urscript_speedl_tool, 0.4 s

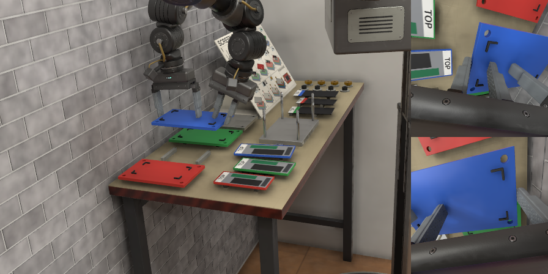R -111 435 1392, 5 100 -2, -90 6 43, 110. L 6 436 1331, -37 91 18, -83 -41 39, 27. Base. Camera 569, -3 35 94, 100 9 0

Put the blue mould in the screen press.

speedl(in_tool([0.000, -0.004, -0.004, 0.00, 0.00, 0.00]), a=5) # right
rq_move(0) # right
speedl(in_tool([0.000, -0.001, -0.006, 0.00, 0.00, 0.00]), a=5) # left
rq_move(198) # left
set_base([0.000, 0.000, 0.000])
